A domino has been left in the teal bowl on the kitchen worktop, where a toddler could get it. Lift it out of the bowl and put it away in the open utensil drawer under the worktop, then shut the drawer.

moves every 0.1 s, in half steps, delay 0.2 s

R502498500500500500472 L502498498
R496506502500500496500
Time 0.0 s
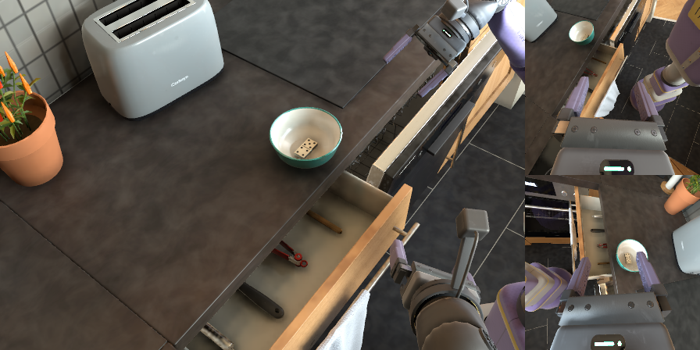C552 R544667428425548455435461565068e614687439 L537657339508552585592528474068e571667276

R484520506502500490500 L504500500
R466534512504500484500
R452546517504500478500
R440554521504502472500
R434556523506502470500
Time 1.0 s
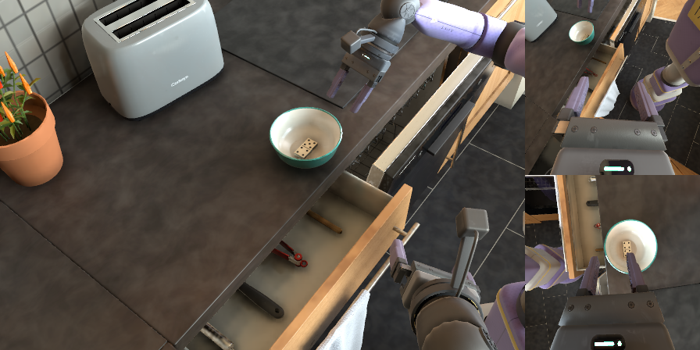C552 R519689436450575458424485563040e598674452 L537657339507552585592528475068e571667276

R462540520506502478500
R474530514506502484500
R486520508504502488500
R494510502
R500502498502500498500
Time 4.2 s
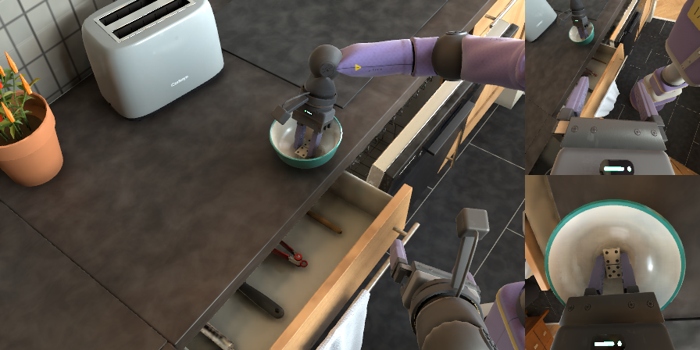C552 R504721438476593471423500564023e572673446 L537657339508552585592528474068e572667276

R504478496
R504452494498500502500
R504426490496500504500
R508412480496500504500
R517428450494498504500
R527456420492498504500
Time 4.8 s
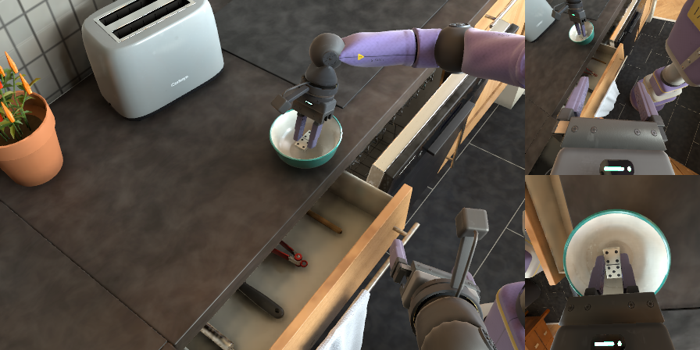C552 R504712437474592470423499564023e573669449 L537657339508552585592528474068e572667276

R531480404492500506500e514516500
R533502400492500506500
R531528404492498504500 L502498498
R529554418
R521578444502500498500
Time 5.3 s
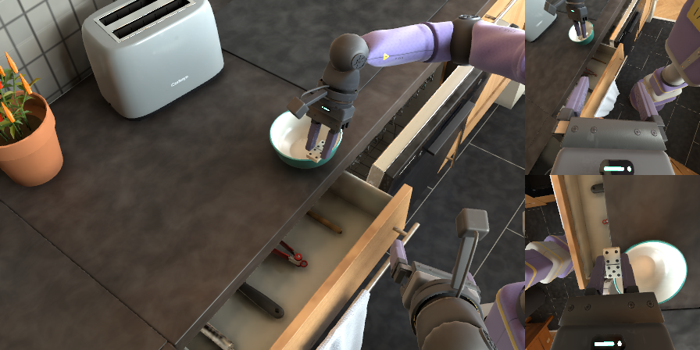C552 R510702416470589465423499564023e577669451 L537657339508552585592528474068e571667276

R514592468506500496500
R510590484506500496500
R508578494506500496500
R506556498504500496500
R504534498504500498500
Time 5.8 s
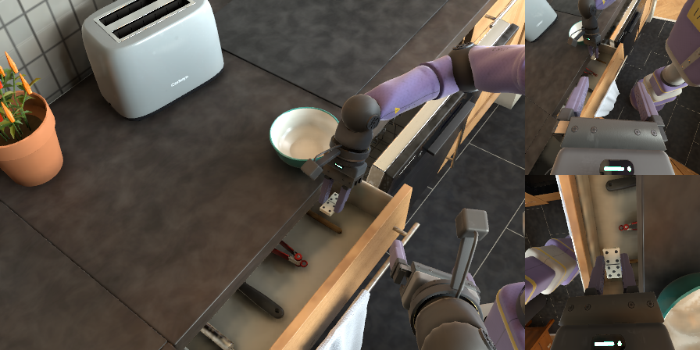C552 R514722403472590466422500563023e578680445 L537657339508552585592528474068e571667276

R504516498
hold
hold
hold
hold
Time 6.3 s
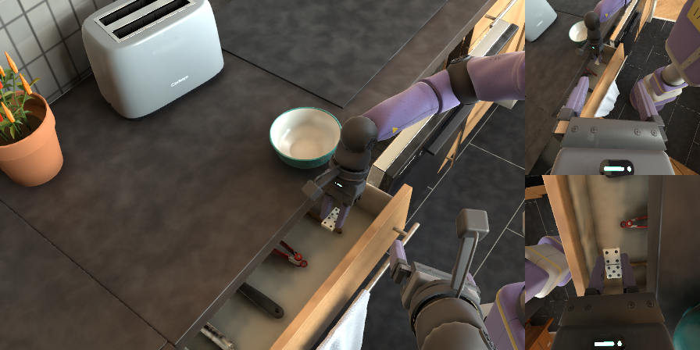C552 R515731402474591469422499563023e578683442 L537657339508552585592528475068e571667276

R502498502
R500498502
R500498502
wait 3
R504516500500500498500
R506536498502500496500
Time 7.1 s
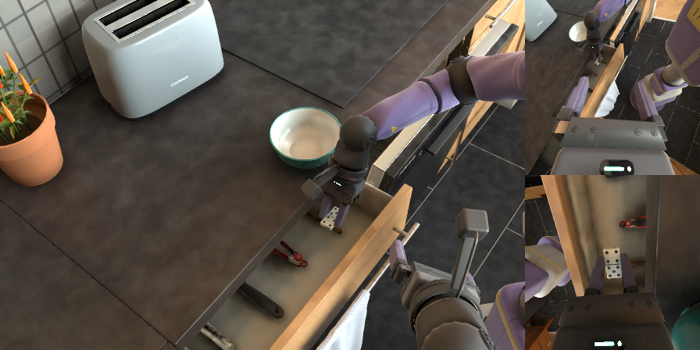C552 R514731403474591469422499563023e578683442 L537657339508552585592528474068e571667276

R506558498
R506574500502502498500
R506580500
R504578500
R502566500502500502500
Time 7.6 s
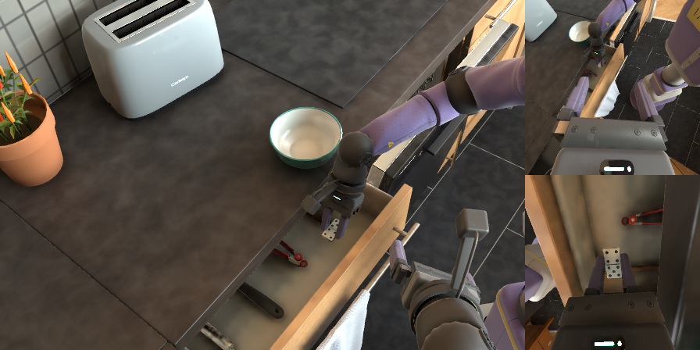C552 R515744403476592470423501563023e577687438 L537657339508552585592528474068e571667276

R502552500
R502538500
R504524500500500500511
R504510500
hold
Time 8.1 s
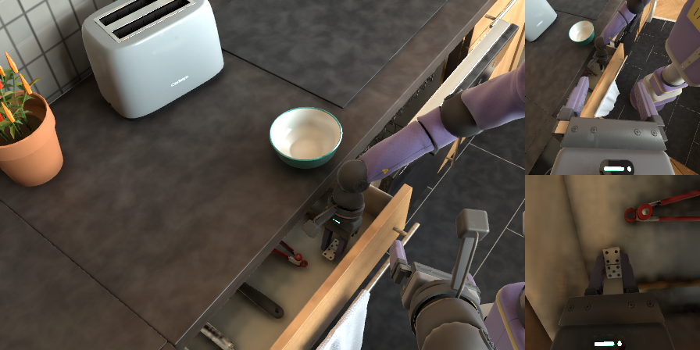C552 R515761403476592470423500563023e575692430 L537657339507552585592528475068e571667276

hold
hold
hold
R502478500
R502456500
R502432500e510486526
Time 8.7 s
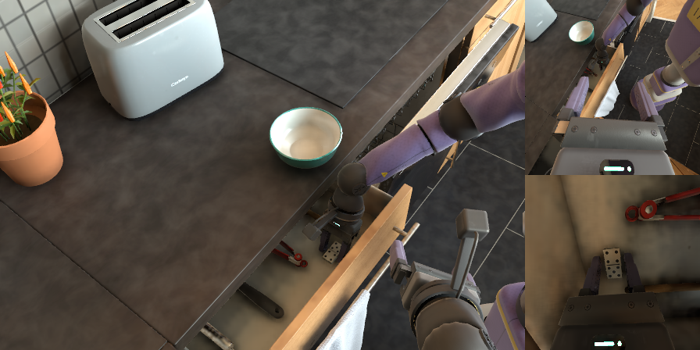C552 R515761403476592470423501563034e575691430 L537657339508552585592528475068e571667276

R502410500
R502400500
R506398494500500500466
R524410478500496502500
R544430460500492504500
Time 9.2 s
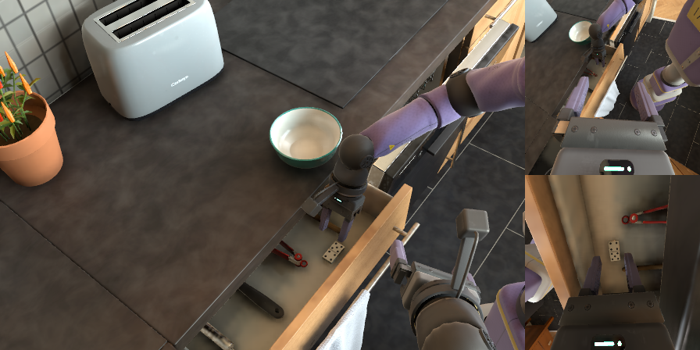C552 R515740403476592471423500563034e578687438 L537657339508552585592528474068e571667276

R563460445500490506500
R575486435500488506500
R579500429500486506500
R577510431500486506500
R565536443500486506500
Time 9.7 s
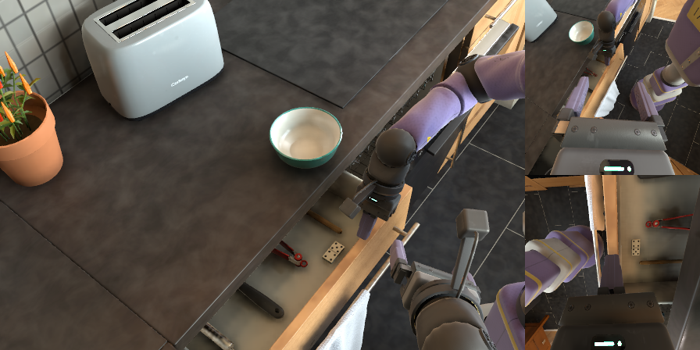C552 R530728389474591469418495557000e583683443 L537657339508552585592528474068e571667276

R546564459500486506500
R522584480500488504500
R506592496500492504500
R496580506500494504500
R490562512500494502500
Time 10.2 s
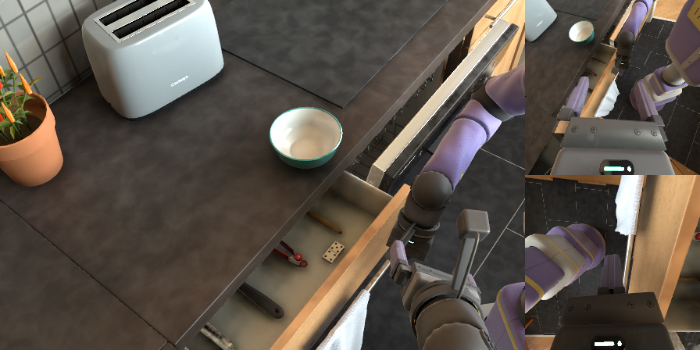C552 R542744378473590466412491546000e590691437 L537657339508552585592528474068e571667276

R486540514
R486518514500500502500
R492506510
hold
hold
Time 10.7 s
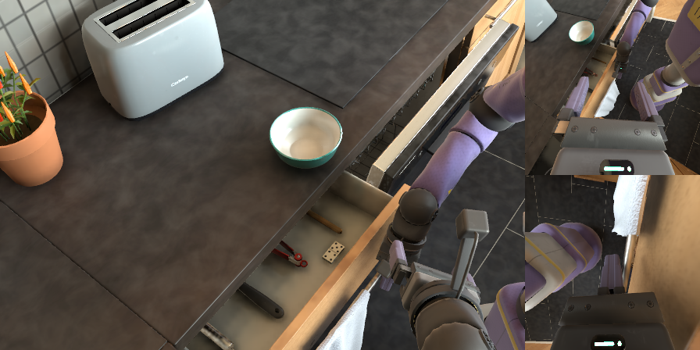C552 R539756380472590465411489544000e589693434 L537657339507552585592528475068e571667276

hold
R476500524506504504500
R452500543510508508500
R429500563514512512500
R425500565514512512500
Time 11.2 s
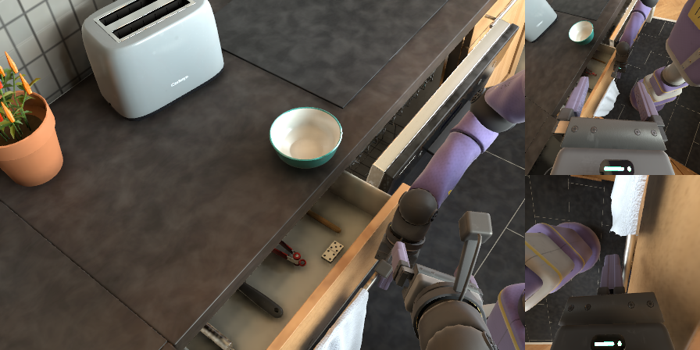C552 R536756382470590469412486545000e589693434 L538657338507552585592529475068e571667276

R425498567514512514500
R433498561514512514500
R443496551512510512500
R454496544510508510500
R462496536508508508500
